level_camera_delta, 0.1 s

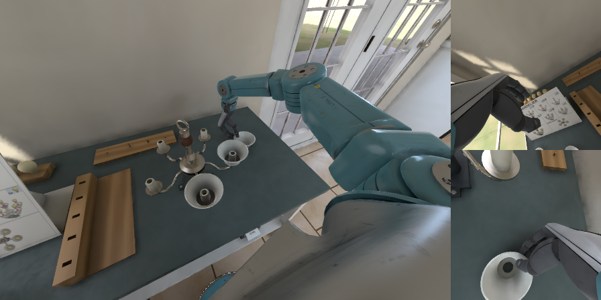R 43 469 527, 56 78 -28, -70 63 34, 9, tips 16 32 124, 21 58 125, 4 56 125. L -526 -32 66, 0 100 0, 60 0 -80, 50, tips 15 -14 125, 21 -79 125, 4 -80 126. Base. Head -37 47. Camera 517, 0 73 68, 100 0 0

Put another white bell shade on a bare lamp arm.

R500500500500500500493t499502500i500495500m500495500 L500500500500500500501t500500500i500500500m500500500 B500500500
